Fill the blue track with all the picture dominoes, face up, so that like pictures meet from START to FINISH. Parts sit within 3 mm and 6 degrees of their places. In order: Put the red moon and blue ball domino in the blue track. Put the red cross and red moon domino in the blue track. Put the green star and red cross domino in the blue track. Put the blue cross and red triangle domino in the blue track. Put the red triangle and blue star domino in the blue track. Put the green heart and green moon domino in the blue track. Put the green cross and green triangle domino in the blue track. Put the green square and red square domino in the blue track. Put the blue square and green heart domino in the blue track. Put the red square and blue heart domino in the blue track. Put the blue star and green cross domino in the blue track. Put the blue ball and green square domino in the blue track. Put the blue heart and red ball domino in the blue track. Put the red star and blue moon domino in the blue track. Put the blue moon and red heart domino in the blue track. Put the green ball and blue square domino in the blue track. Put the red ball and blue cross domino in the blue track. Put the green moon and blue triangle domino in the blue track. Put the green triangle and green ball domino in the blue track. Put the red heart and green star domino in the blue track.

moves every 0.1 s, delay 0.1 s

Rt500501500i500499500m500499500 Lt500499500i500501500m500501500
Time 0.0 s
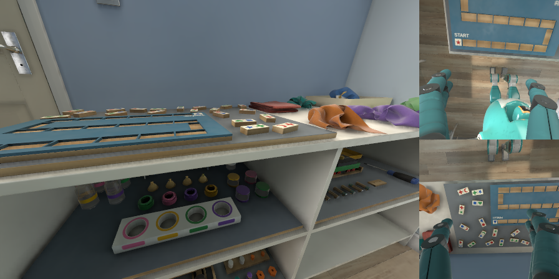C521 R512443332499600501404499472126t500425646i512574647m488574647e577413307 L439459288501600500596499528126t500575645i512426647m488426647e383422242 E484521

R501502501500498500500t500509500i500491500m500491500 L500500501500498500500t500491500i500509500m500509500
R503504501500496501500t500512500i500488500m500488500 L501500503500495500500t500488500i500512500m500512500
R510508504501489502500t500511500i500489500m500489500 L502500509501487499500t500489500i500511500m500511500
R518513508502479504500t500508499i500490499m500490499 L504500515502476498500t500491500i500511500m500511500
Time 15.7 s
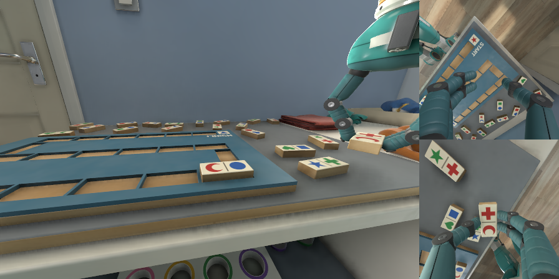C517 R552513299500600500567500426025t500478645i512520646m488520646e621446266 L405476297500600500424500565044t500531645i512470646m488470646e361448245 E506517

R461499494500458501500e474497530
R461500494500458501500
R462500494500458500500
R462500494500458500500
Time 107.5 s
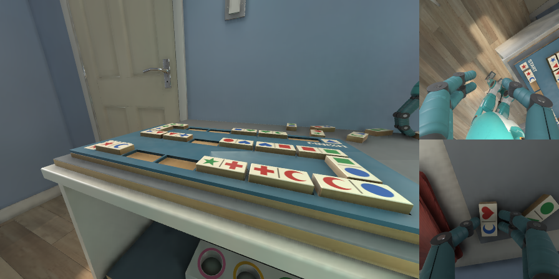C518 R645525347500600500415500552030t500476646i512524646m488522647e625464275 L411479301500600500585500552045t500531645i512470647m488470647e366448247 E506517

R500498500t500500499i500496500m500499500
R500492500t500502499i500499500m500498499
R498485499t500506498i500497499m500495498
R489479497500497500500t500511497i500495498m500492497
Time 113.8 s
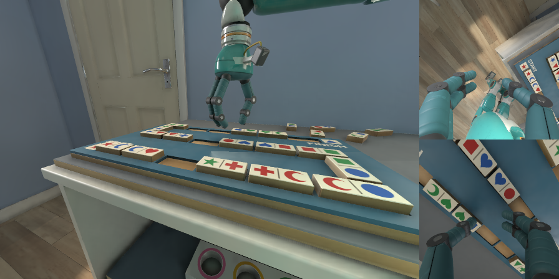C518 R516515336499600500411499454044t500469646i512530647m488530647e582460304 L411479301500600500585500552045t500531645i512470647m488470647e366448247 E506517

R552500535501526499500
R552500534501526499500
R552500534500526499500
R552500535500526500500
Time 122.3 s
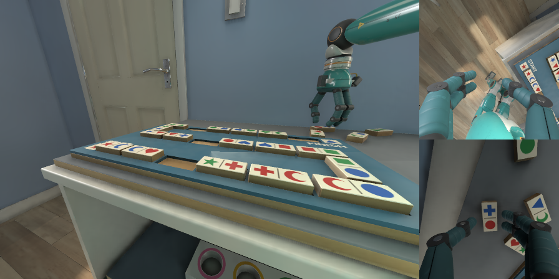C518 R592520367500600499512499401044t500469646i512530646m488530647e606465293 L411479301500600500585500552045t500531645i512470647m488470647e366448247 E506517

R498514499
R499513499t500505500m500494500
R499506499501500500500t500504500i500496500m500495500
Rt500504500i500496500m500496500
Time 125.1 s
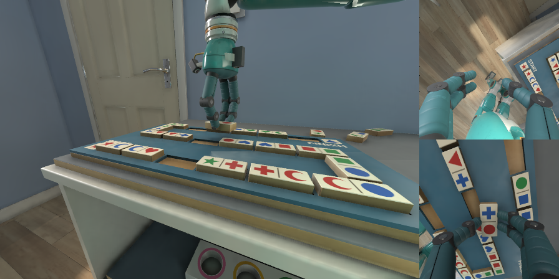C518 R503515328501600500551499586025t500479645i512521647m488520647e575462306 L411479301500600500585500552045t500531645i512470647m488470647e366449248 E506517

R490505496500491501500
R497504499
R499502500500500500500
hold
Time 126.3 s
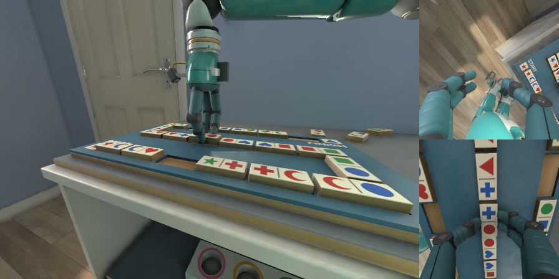C518 R497521325499600503534497594025t500479645i512521647m488520647e571466307 L411479301500600500585500552045t500531645i512470647m488470647e366449248 E506517

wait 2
Rt500509498m500492498
R500501500t500504499i500497499m500497499
Rt500499500i500501500m500501500
Rt500498500i500502500m500502500
R500500500t500497500i500503500m500503500
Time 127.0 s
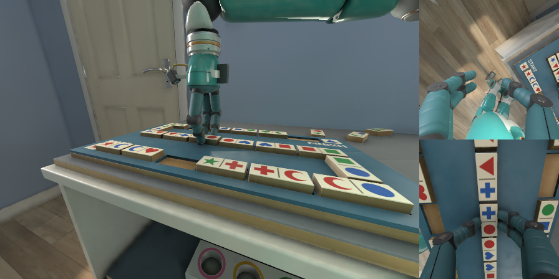C518 R497521325499600503534497594026t500478645i512522647m488521647e571466307 L411479301500600500585500552045t500531645i512470647m488470647e366449248 E506517

R500499500t500496500i500504500m500504500
R500494500t500491500i500507500m500507500
R502488500500501500500t500493500
R512484502500508500500
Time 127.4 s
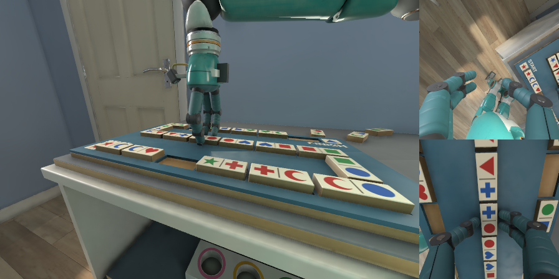C518 R497520325499600503534497594035t500474645i512526647m488525647e571466307 L411479301500600500585500552045t500531645i512470647m488470647e366449248 E506517

R526484504500516500500
R544490507500527500500
R558497509500536500500
R565500511500541501500
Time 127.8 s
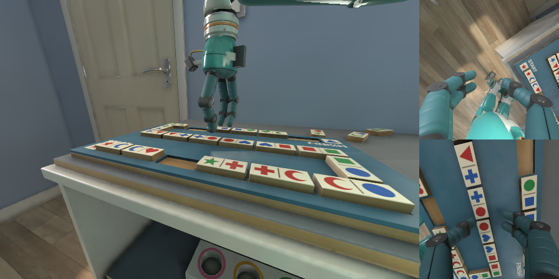C518 R508514327500600503554497584044t500469645i512530647m488529647e580462305 L411479301500600500585500552045t500531645i512470647m488470647e366449248 E506517

R567500511500542501500e552495476
R567500510500542500500
R567500510500542500500
R567500511500542500500
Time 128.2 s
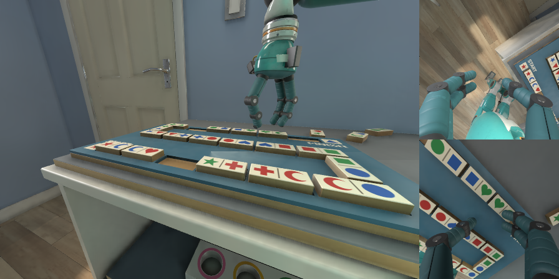C518 R536514332500600503593499537044t500469645i512530647m488529647e603461295 L411479301500600500585500552045t500531645i512470647m488470647e366449247 E506517

R567500512499542500500
R567500512499542500500
R567500511500541500500
R566500511500541500500
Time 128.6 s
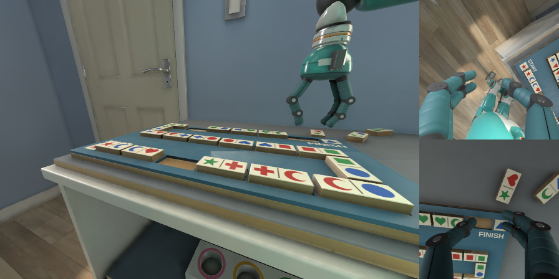C518 R565514337501600501597500475044t500469645i512530647m488529647e618461283 L411479301500600500585500552045t500531645i512470647m488470647e366449248 E506517

R564501510499540500500e515495479
R552506509499533500500
R538510507500523500500
R521514503500512500500
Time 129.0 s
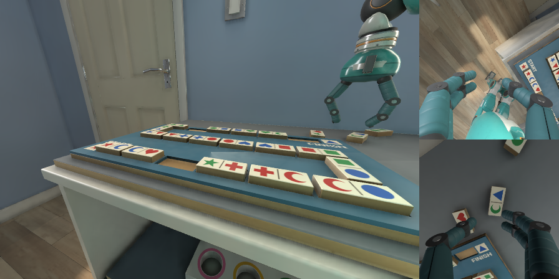C518 R594516342500600500565500424044t500469645i512530647m488530647e625460274 L411479301500600500585500552045t500531645i512470647m488470647e366449247 E506517

R508512501501505500500
R501508500
hold
hold
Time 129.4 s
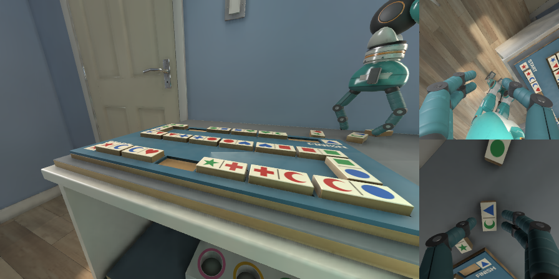C518 R597520343500600500558500419044t500469645i512530647m488530647e626461273 L411479301500600500585500552045t500531645i512470647m488470647e366449247 E506517

hold
R499506500t500504501i500495500m500494500
R499512500
R499512500t500504500i500495500
R499507500t500506500i500495500m500494500
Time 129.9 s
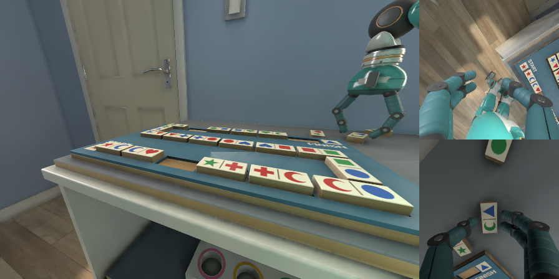C518 R597523343500600500559500419038t500471646i512527647m488526647e626462273 L411479301500600500585500552045t500531645i512470647m488470647e366449247 E506517

Rt500506500i500495500m500494500
Ri500495500m500494500
R500500500t500506500i500495500m500494500
R500499500t500500499i500498500m500499500
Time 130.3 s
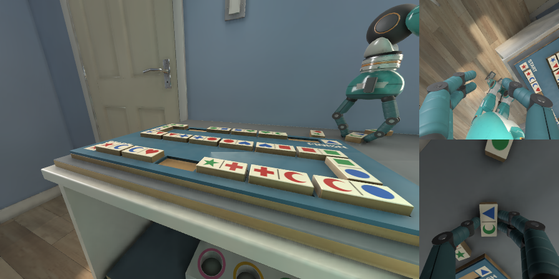C518 R597525343500600500559500419028t500477646i512522647m488521647e626463273 L411479301500600500585500552045t500531645i512470647m488470647e366449247 E506517

R500493500t500505498i500497499m500496498
R498485500500502500500t500509497i500494498m500493497
R489479497500508499500t500513496i500492497m500490496
R477477494499515499500m500491497
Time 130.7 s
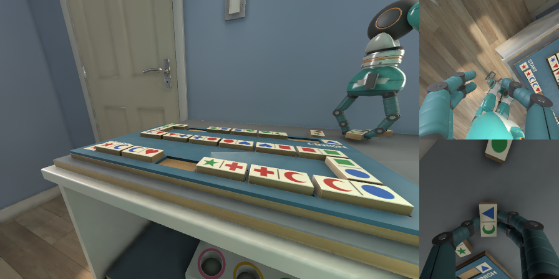C517 R597520337500600500557500418026t500477646i512521647m488520647e625461267 L410478298500600500586500551045t500531645i512470647m488470647e365447245 E506517

R461483490499526500500 L500500500
R447492487500535500500
R438498484500540499500e486496517 Le500500499
R438500484500542499500e482496520
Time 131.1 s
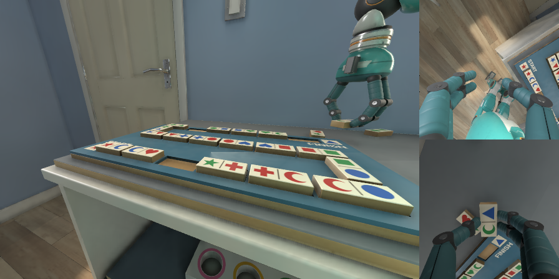C518 R581515338500600500526500403025t500478646i512520646m488519647e623460276 L411479301500600500585500552045t500531645i512470647m488470647e366449247 E506517

R445502486500538500500e482499520
R456505489500531500500
R473506493500519500500
R488506497500509501500
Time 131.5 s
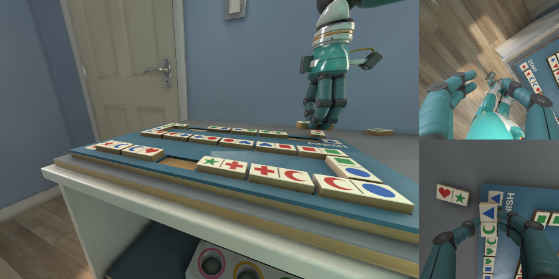C518 R558515332501600500472500404025t500478646i512520646m488519647e616459285 L411479301500600500585500552045t500531645i512470647m488470647e366448247 E506517

R497504499
hold
hold
hold
R500504501500498500500
